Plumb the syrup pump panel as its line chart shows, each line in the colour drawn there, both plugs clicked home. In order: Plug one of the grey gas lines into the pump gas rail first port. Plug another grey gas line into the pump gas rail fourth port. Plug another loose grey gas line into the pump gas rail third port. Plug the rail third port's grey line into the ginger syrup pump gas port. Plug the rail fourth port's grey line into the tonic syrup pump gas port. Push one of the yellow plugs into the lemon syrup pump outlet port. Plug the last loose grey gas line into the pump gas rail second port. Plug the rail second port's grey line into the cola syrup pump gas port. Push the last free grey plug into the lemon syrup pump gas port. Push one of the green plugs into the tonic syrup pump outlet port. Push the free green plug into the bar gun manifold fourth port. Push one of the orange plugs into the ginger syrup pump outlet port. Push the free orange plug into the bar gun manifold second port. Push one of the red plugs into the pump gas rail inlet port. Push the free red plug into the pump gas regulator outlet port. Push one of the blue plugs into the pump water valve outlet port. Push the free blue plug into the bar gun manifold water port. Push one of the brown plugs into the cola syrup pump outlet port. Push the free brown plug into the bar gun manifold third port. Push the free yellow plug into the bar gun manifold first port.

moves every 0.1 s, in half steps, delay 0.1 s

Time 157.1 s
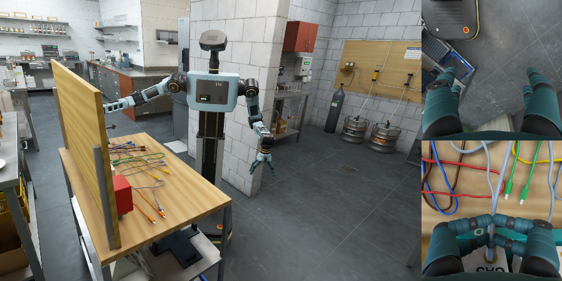C523 R348647555503600501566499424000t519494607i519507609m481508608r481491610e385588621 L587675555500600500600500495112t519566631i519434631m481434631r481566631e584619631

hold
hold
hold
R503498503
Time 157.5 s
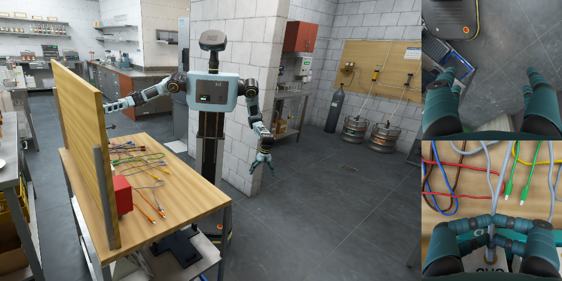C523 R348647556503600502566500424000t519494607i519507609m481508608r481491610e385588620 L587675555500600500600500495112t519566631i519434631m481434631r481566631e584619631

hold
hold
hold
Rt500512490i500481481m500480481r500521479
